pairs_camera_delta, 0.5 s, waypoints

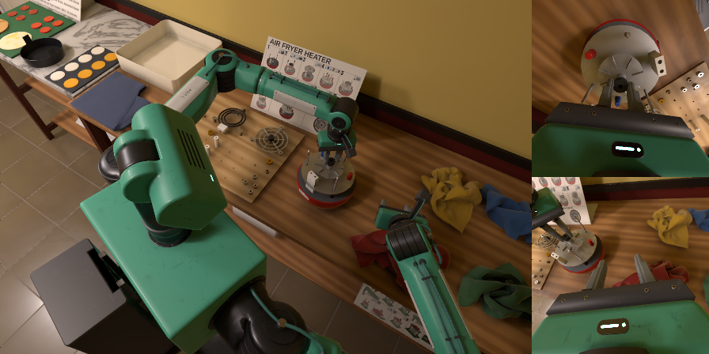R 350 82 914, 23 -28 93, 96 24 -16, 52. L 215 -57 1110, 0 58 82, -100 6 -4, 25. Base. Camera 1887, 1 -58 -81

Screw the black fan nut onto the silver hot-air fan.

R: position x=+0 y=+0 z=+0 rotation rx=+0.0 ry=+0.0 rz=+0.0 | L: position x=+1 y=+3 z=-1 rotation rx=-0.4 ry=+35.4 rz=+50.3 grip=-24 | base forward=+0 left=+0 turn_left=+0.0
